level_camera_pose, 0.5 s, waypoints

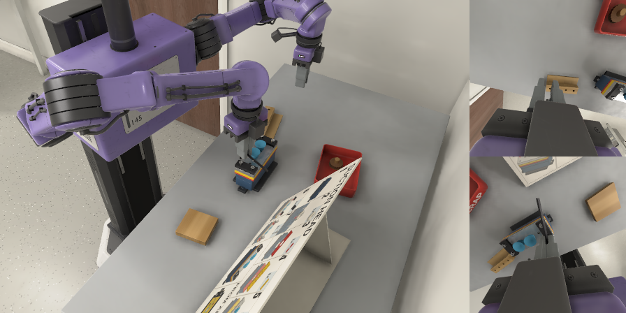R 32 673 668, -1 100 0, -75 -1 -66, 4. L 205 661 951, 0 100 0, -41 0 -91, 15. Base. Camera 808, 1 72 69, 100 -1 0
R508668417499600500425499434004 L551665488500600500459500409015 B500500500

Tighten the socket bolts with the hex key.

R508671417500600500421500438000
